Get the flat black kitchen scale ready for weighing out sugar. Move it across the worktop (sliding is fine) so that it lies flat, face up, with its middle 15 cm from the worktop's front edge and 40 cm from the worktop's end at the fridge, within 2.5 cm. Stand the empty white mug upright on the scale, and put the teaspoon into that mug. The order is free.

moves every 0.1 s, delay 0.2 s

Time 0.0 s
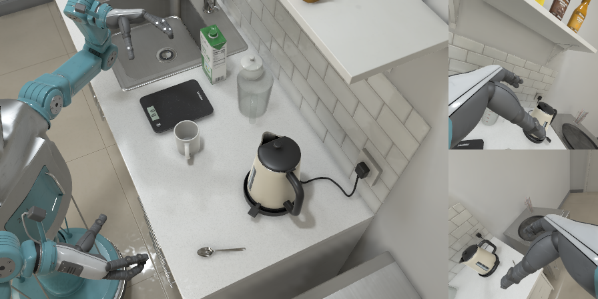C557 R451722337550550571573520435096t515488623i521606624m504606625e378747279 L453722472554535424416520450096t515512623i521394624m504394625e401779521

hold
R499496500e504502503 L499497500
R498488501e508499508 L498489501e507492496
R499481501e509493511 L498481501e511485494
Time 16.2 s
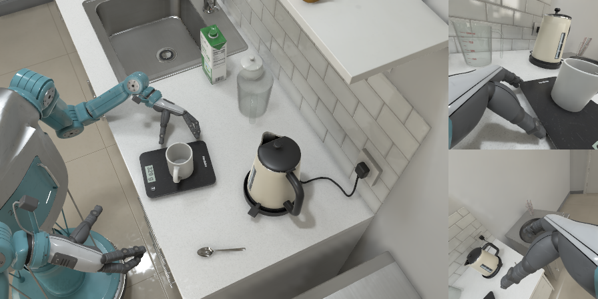C557 R451712337550550571573520435096t515488623i521606624m504606625e385745287 L465815463516565425402505483096t515512623i521394624m505393626e371818481

hold
Lm500501500
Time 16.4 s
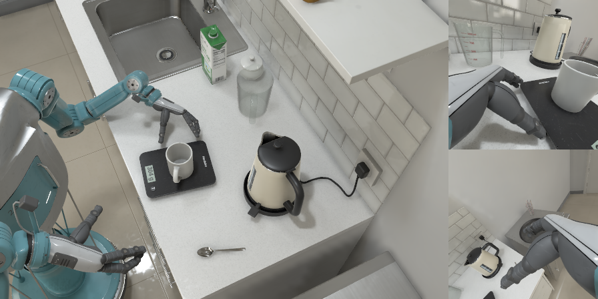C557 R451712337550550571573520435096t515488623i521606624m504606625e385745287 L465815463516565425402504483096t515512623i521394624m505393626e371818481

Li498500500m499518499
Li496500500m500544487
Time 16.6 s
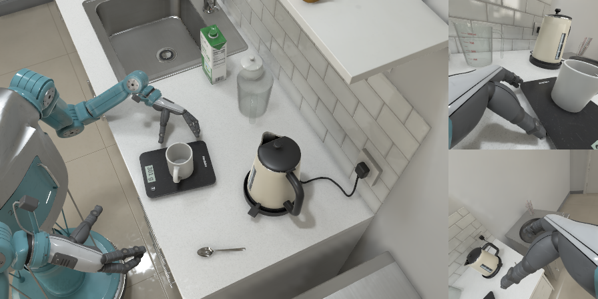C557 R451712337550550571573520435096t515488623i521606624m504606625e385745287 L465815463516565425402504483096t515512623i521394624m505393626e371818481

Li495500500m501556463
Li496500500m502540455
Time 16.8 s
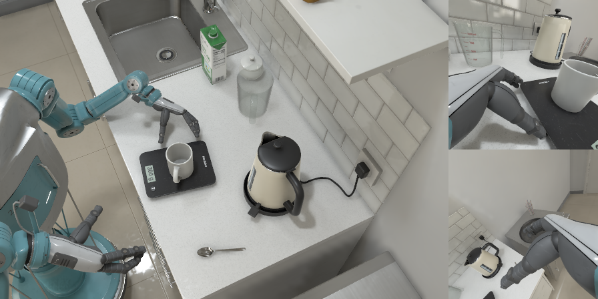C557 R451712337550550571573520435096t515488623i521606624m504606625e385745287 L465815463516565425402505483096t515512623i521394624m504398626e371818481

Lm501519468
Lm501505487
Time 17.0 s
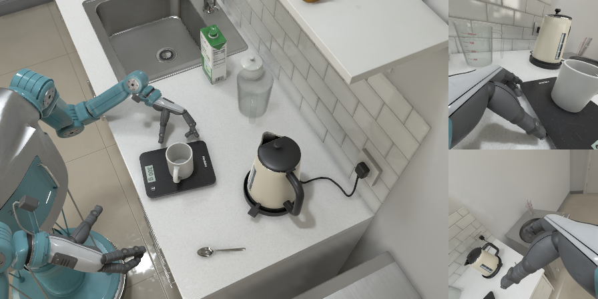C557 R451712337550550571573520435096t515488623i521606624m504606625e385745287 L465815463516565425402505483081t515512623i518394624m505438611e371818481

Lm501502493
hold
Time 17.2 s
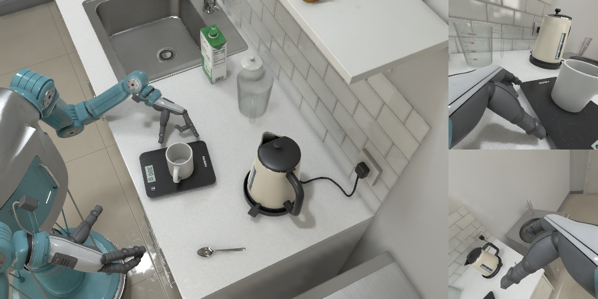C557 R451712337550550571573520435096t515488623i521606624m504606625e385745287 L465815463516565425402505483072t515512623i516394624m506456580e371818481

L500498500500501500500t500495502i500511502m500500496
L501494499501502499500t500489502i500516501
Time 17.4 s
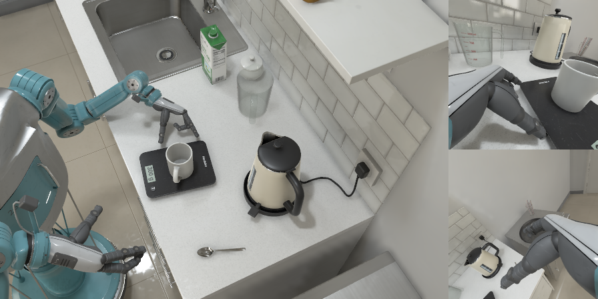C557 R451712337550550571573520435096t515488623i521606624m504606625e385745287 L465815463516565425402505483072t515512623i515394624m506457578e371818481

L502487498503505497500t500489501i500516497
L502478496506508496500t500489500i500512490
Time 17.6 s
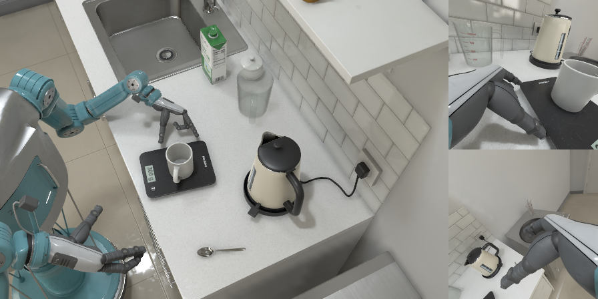C557 R451712337550550571573520435096t515488623i521606624m504606625e385745287 L465815463516565425402504483070t515511623i515397624m506457575e371818481

L503470494508510494500t500491495i500511483
L504464493509513493500t500490490i501510487
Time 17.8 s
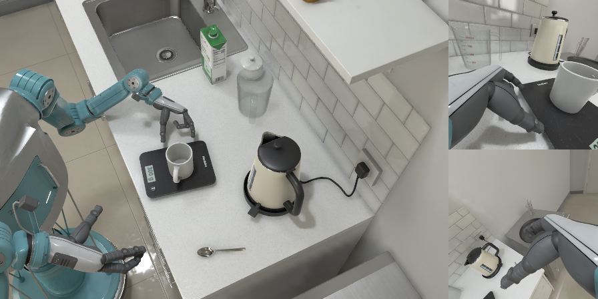C557 R451712337550550571573520435096t515488623i521606624m504606625e385745287 L466811462514567427401508488052t515501625i516412623m506457574e374817484

L504462491510514493500t501488483i501510492
L506463489510514492500t500490486i501510498
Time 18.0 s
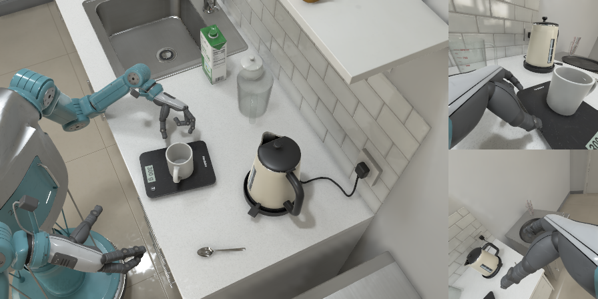C557 R451712337550550571573520435096t515488623i521606624m504606625e385745287 L466804461511571430401513497041t515495622i516421612m506457574e379814489

L508468482510515492500t501489491i501505499
L512475475510515492500t501490497i501505500
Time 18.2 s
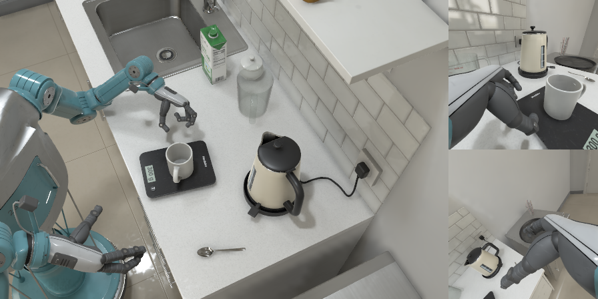C557 R451712337550550571573520435096t515488623i521606624m504606625e385745287 L467796459508575435402518508030t516487612i516426608m506457574e386810494

L516484466510515492500t501489499i500504500e536485502
L519491459509515492500t500499499i500503499m500500499e537487494
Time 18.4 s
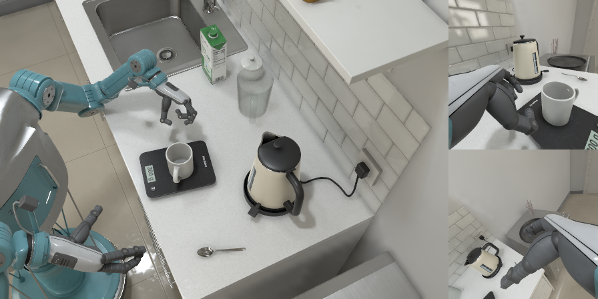C557 R451712337550550571573520435096t515488623i521606624m504606625e385745287 L469790455506580440405522521022t516481607i517430607m506457574e393806497

L521496454509514492500t500504500i500502500m500499500e537487490
L522498452510514492500t500499500m500500501e537487485
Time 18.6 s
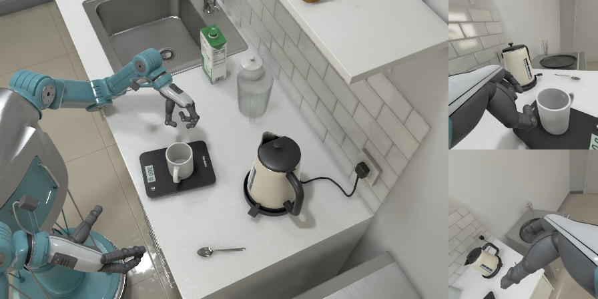C557 R451712337550550571573520435096t515488623i521606624m504606625e385745287 L473787447504584446409526533015t517475606i517433608m506457574e402803496

L522498451510514491500m500500501
L522498450510514491500
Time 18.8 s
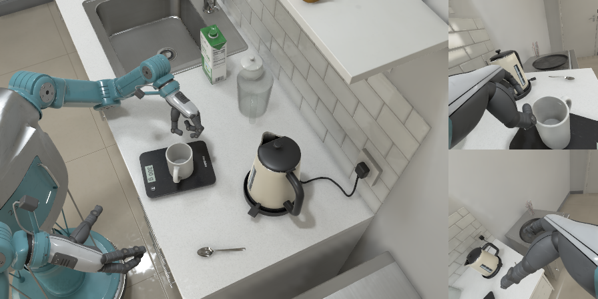C557 R451712337550550571573520435096t515488623i521606624m504606625e385745287 L477787438503588452415528545018t517478606i517434607m506456574e410800493

L522500450509515492500i500502499m500500499
L522501451509515492500t500494498i501508497m500500497
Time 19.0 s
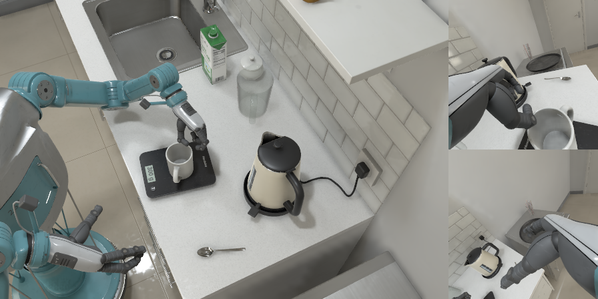C557 R451712337550550571573520435096t515488623i521606624m504606625e385745287 L482787428504591459422529556014t517474606i517434608m506457575e418796488

L521505452510515491500t501500500i500501500m500500499
L520511453510514491500t501496499i501503499m500500499
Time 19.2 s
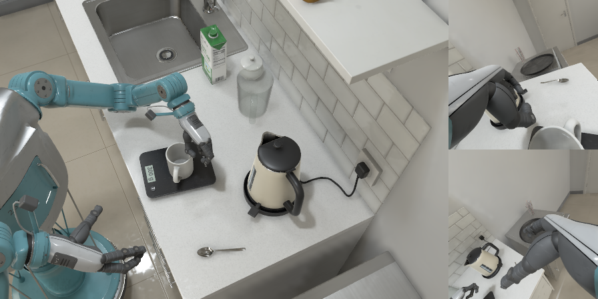C557 R451712337550550571573520435096t515488623i521606624m504606625e385745287 L487787417504593465431528566012t517473606i518435607m506457574e425793482

L518520455509514492500t500501501i499496502m500500502
L518528457509514492500
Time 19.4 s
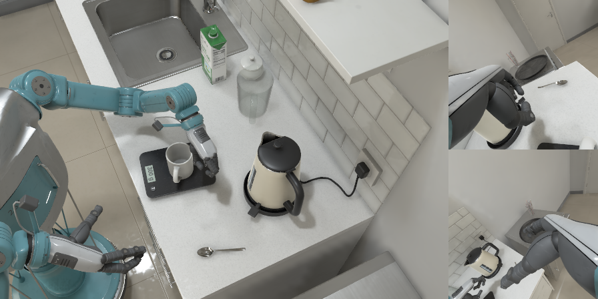C557 R451712337550550571573520435096t515488623i521606624m504606625e385745287 L491788408507596472440527576009t517471606i518438606m506457573e430790474

L517534459510515491500
L516537459510515491500
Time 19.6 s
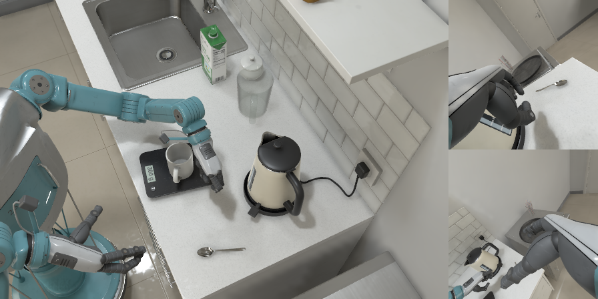C557 R451712337550550571573520435096t515488623i521606624m504606625e385745287 L495793399509597478450524583009t517470606i518436607m506457573e433788467

L516538459509514492500
L516539459509514492500
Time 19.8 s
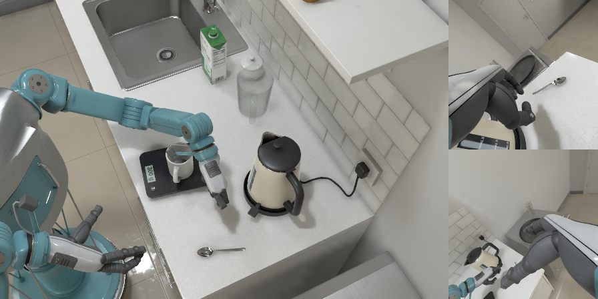C557 R451712337550550571573520435096t515488623i521606624m504606625e385745287 L499800391513598484461520590011t517471606i517435608m506457574e436787460

L514536462509514492500
L512531467508512493500
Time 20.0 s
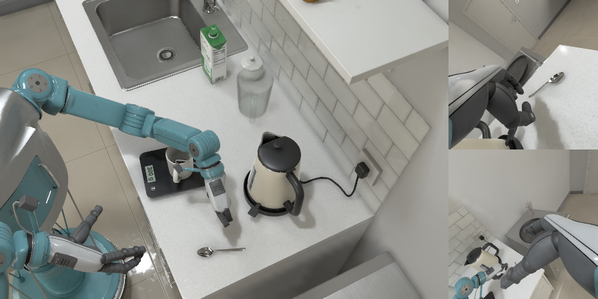C557 R451712337550550571573520435096t515488623i521606624m504606625e385745287 L503808383517598490471515595011t517472606i517435608m506457574e437784451

L509524474506509494500
L506517482503506496500
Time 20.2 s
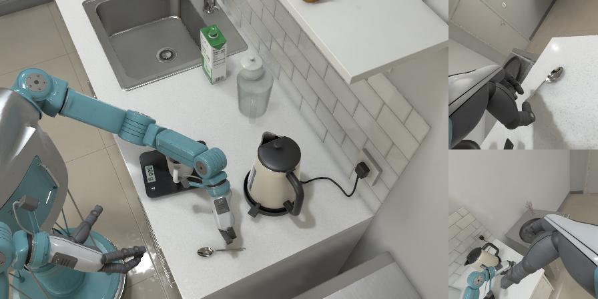C557 R451712337550550571573520435096t515488623i521606624m504606625e385745287 L506816376522597494481510598011t517472606i517435608m506457574e438781443

L503510489502503498500
hold
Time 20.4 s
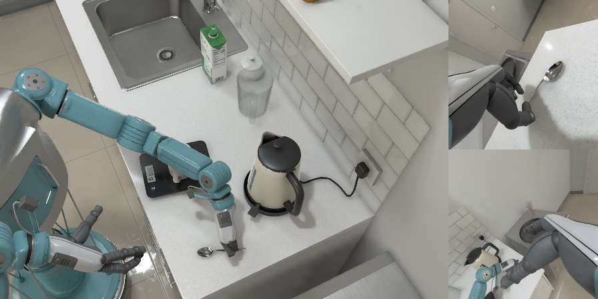C557 R451712337550550571573520435096t515488623i521606624m504606625e385745287 L508820371525597497488506599011t517472606i517435608m506457574e438778437

hold
hold
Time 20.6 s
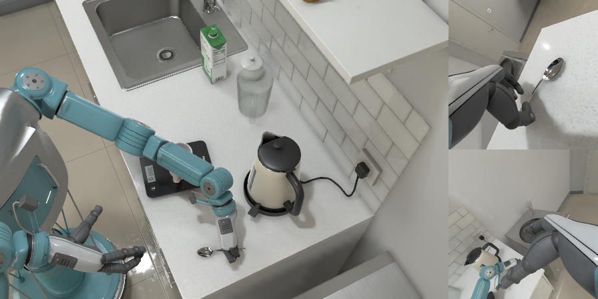C557 R451712337550550571573520435096t515488623i521606624m504606625e385745287 L509822369526597498489505599011t517472606i517435608m506457574e438777435

hold
L500505498
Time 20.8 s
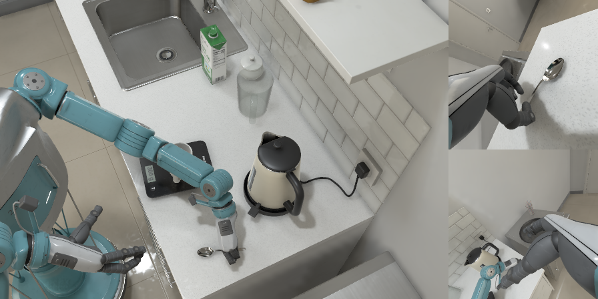C557 R451712337550550571573520435096t515488623i521606624m504606625e385745287 L509822369526597498489505599011t517472606i517435608m506457574e438777435

L500508497
L500509497
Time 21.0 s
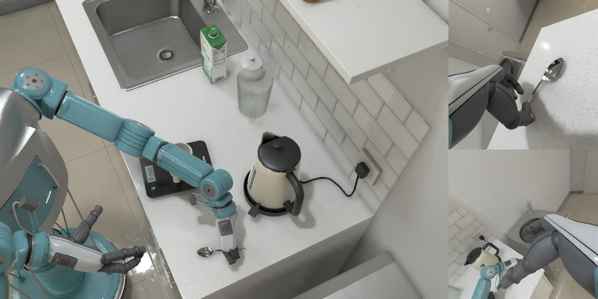C557 R451712337550550571573520435096t515488623i521606624m504606625e385745287 L509822369526597498489505599011t517472606i517435608m506457574e438777435

L500508499
L500506500500500499500
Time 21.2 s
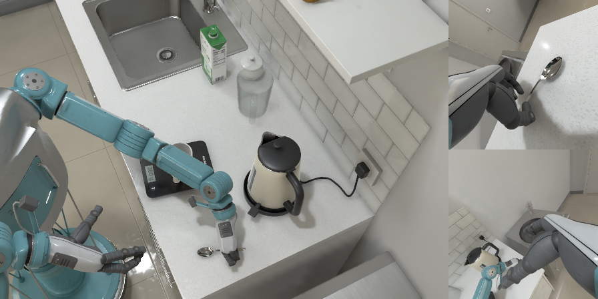C557 R451712337550550571573521435096t515488623i521606624m504606625e385745287 L509824368526597498489505599011t517472606i517435608m506457574e438777434

L500505501
L500506501
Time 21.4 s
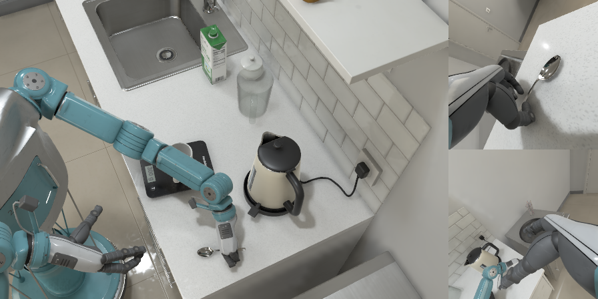C557 R450712337550550571573520435096t515488623i521606624m504606625e385745287 L509825368527596497489506599011t517472606i517435608m506457574e438777433

Lt501500501
hold
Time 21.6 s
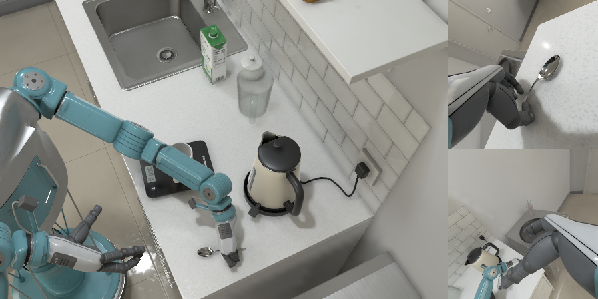C557 R450712337550550571573520435096t515488623i521606624m504606625e385745287 L509825368527596498489506599011t517471606i517434608m506457574e438777434

Lt501501501
Lt501498501i501503500
L500504500t501496501i501505500
hold
L500504500i500505500
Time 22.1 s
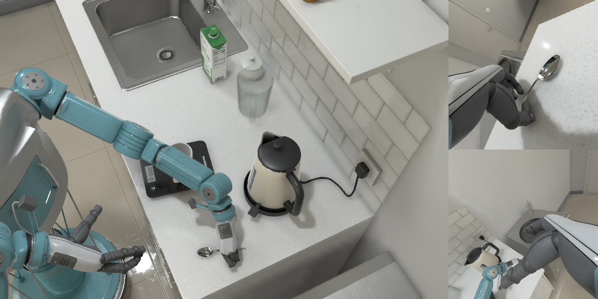C557 R450712337550550571573520435096t515488623i521606624m504606625e385745287 L509825368527596498489505599009t517470606i518437608m506457574e438777433

L500503501t500497500i500505500
Li500505500
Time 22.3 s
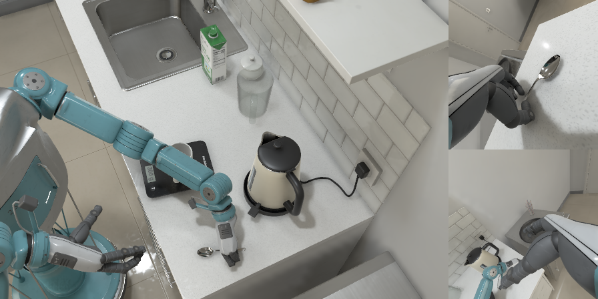C557 R450712337550550571573520435096t515488623i521606624m504606625e385745287 L509825368527596498489505599005t517468606i518439608m506457574e438777433

Lt500497500i500505500
Lt500497500i500505500
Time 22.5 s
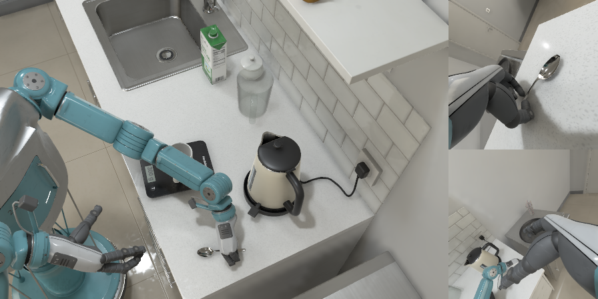C557 R451712337550550571573520435096t515488623i521606624m504606625e385745287 L509825368527596498489506599002t517466606i518442608m506457574e438777434

Li500504500
Lt501501500i500500501
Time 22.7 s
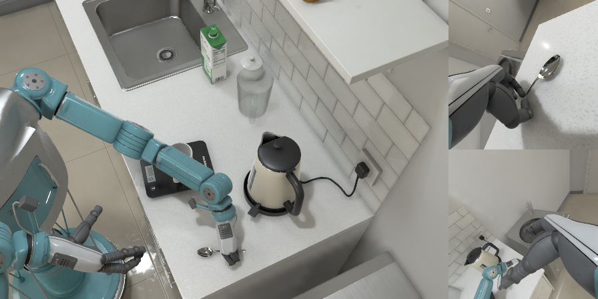C557 R451712337550550571573520435096t515488623i521606624m504606625e385745287 L509825368527596497489506599000t517465606i519444607m506457574e438777434

Lt501498498i501503498m500500499
Lt501494496i501507496m500500497
Lt501490495i502509494
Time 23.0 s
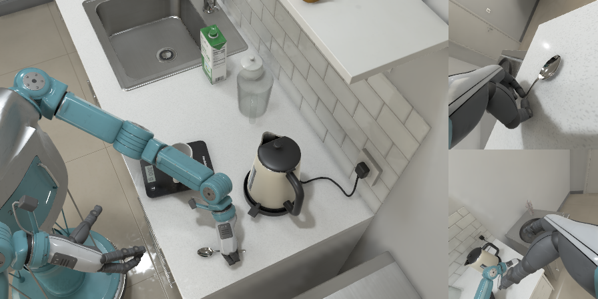C557 R451712337550550571573520435096t515488623i521606624m504606625e385745287 L509825368527596497489506599000t518465606i519445608m506457574e438777434

Lt501491496i502509495m500500497
Li502510495m500500497
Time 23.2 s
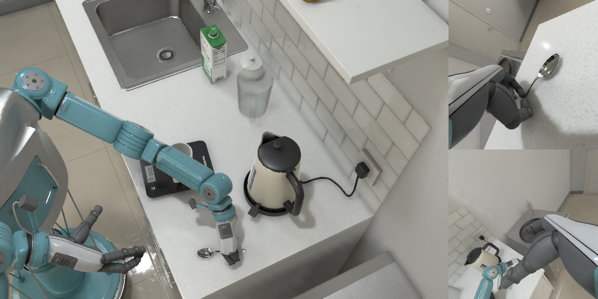C557 R451712337550550571573520435096t515488623i521606624m504606625e385745287 L509825368527596497489506599000t518464605i519446607m506457572e438777434

Lm500500497
Lt501492497m500500497
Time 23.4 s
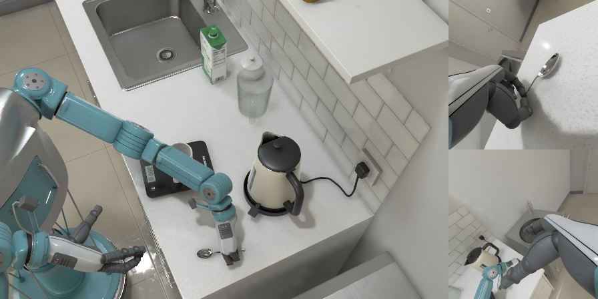C557 R451712337550550571573520435096t515488623i521606624m504606625e385745287 L509825368527596497489506599000t518463604i521446607m506457570e438777434

L500501500500500500500m500500497
hold
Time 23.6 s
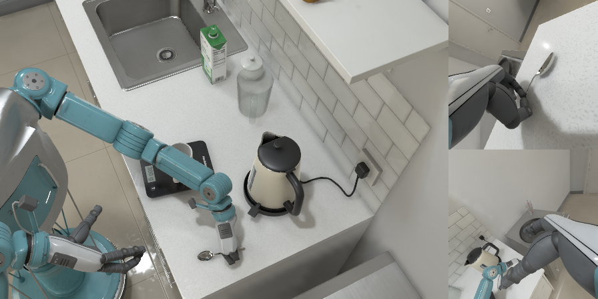C557 R450712337550550571573520435096t515488623i521606624m504606625e385745287 L509825368527596497489506599000t518463604i519446608m506457568e438777434

Lm500500497
L500499501501500500500
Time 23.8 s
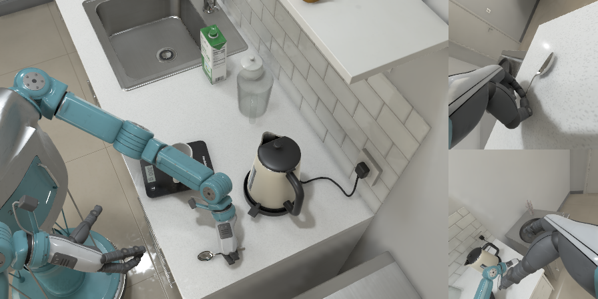C557 R451712337550550571573520435096t515488623i521606624m504606625e385745287 L509825368527596497489506599000t518463605i519446608m506456567e438777434

L500495501
L498490500t501494498i502509494m500499498
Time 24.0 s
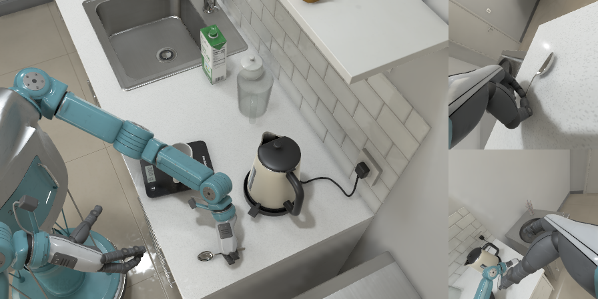C557 R451712337550550571573520435096t515488623i521606624m504606625e385745287 L509825368526596498489505599000t518463605i519446608m507456565e438777434

L496486499500499501500t500497500i501506496
L494483499t500499500i501505496
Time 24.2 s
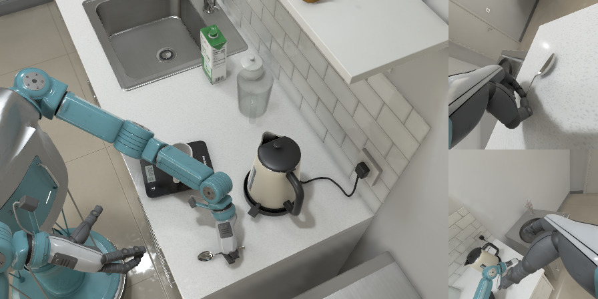C557 R451712337550550571573521435096t515488623i521606624m504606625e385745287 L508823368527596498489505599000t518463605i519446608m507456564e438777435

L493480500500500500500m500499499
L491480502500501499500t500498499
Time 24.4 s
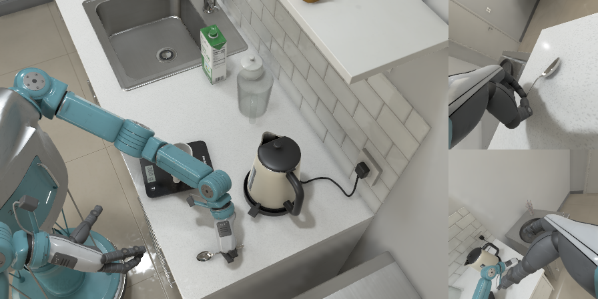C557 R451712337550550571573520435096t515488623i521606624m504606625e385745287 L507819368526597498488505599000t518463605i519447608m506455563e438777436

L490479504499503498500t500496499i500502500
L488479509498506497500t500495498i500503500
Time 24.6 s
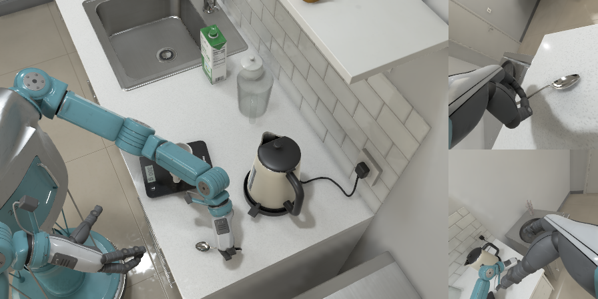C557 R451712337550550571573520435096t515488623i521606624m504606625e385745287 L506816368526596498489505599000t518463605i520450605m507455563e438778437

L487479514498508496500t501494498i501504499
L492487511498506497500t501493497i501506497
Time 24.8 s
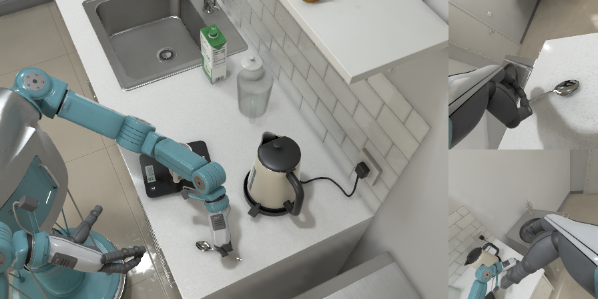C557 R451712337550550571573521435096t515488623i521606624m504606625e385745287 L503810370529596496493507600000t518461605i520450606m507455562e438780442

L497496504t501492496i501507496
L500500500t501490495i501508495
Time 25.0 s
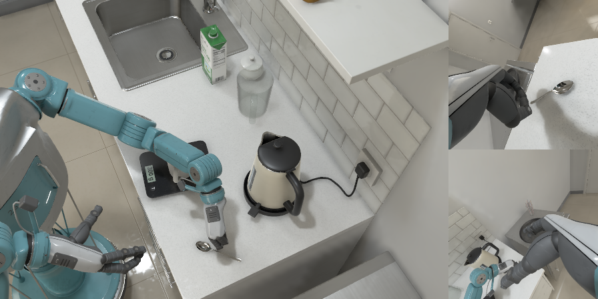C557 R451712337550550571573520435096t515488623i521606624m504606625e384745287 L501807373531595493498508600000t518461605i520450606m507455562e438782446

hold
Lt501495498i500503498m500499498
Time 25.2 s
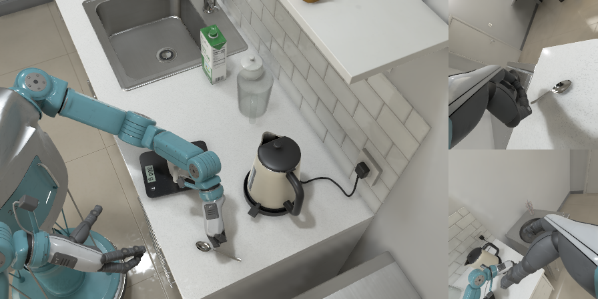C557 R451712337550550571573521435096t515488623i521606624m504606625e385745287 L501807373531595492498509600000t518460605i521451606m507455562e438782446

L500501500t501498499i500501499
L501503498t501502499i500496500m500501502
